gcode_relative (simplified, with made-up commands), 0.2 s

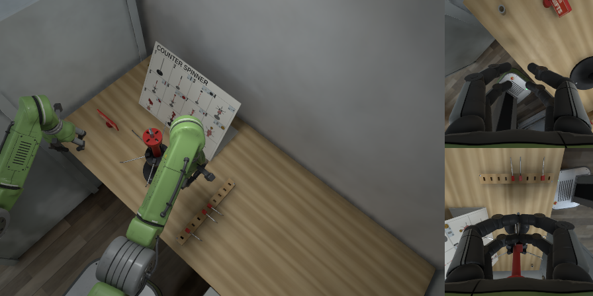R 594 -109 1088, -2 -1 -100, -99 12 1, 0, tips 19 -7 130, 18 7 130, -18 7 130, -18 -7 131. L 485 313 986, 7 6 -100, 64 -77 0, 26, tips 18 22 146, 18 -20 146, -18 -20 146, -18 21 146. Base. Camera 354 -302 1938, 40 17 -90, 54 -84 8

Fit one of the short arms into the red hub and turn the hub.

T1 G91 G1 X10.3 Y39.9 Z24.4 A-2.3 B0.1 C-0.1 S0.0
T2 G91 G1 X0.0 Y0.3 Z-0.1 A0.0 B0.0 C0.0 S31.5
